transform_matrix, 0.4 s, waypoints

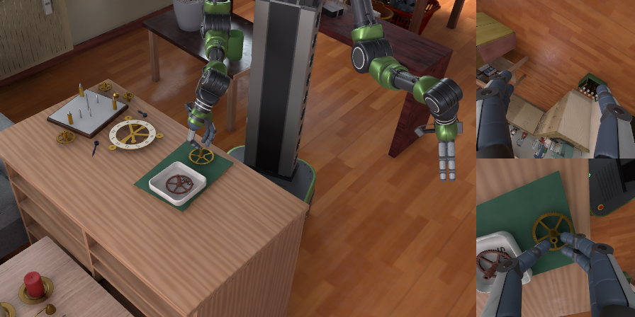R 521 -90 874, -6 3 -100, -88 46 6, 16, tips 0 -17 145, 12 16 147, -12 16 147. L 531 685 1057, 33 34 -88, -94 6 -33, 126, tips 0 75 145, 12 -74 147, -12 -74 147. Base. Camera 1811 481 2073, -71 -24 -67, -36 93 4
right matrix: -0.463 -0.884 -0.055 0.521 -0.886 0.463 0.026 -0.090 0.002 0.061 -0.998 0.874; gripper: 0.016; thumb: 0.000 -0.017 0.145; index: 0.012 0.016 0.147; middle: -0.012 0.016 0.147
left matrix: 0.059 -0.941 0.334 0.531 -0.937 0.063 0.343 0.685 -0.344 -0.333 -0.878 1.057; gripper: 0.126; thumb: 0.000 0.075 0.145; index: 0.012 -0.074 0.147; middle: -0.012 -0.074 0.147
base: 0.000 0.000 0.000

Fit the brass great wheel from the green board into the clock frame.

right matrix: -0.464 -0.884 -0.052 0.526 -0.886 0.463 0.019 -0.092 0.008 0.055 -0.998 0.848
left matrix: 0.059 -0.941 0.334 0.532 -0.937 0.063 0.343 0.685 -0.344 -0.333 -0.878 1.057
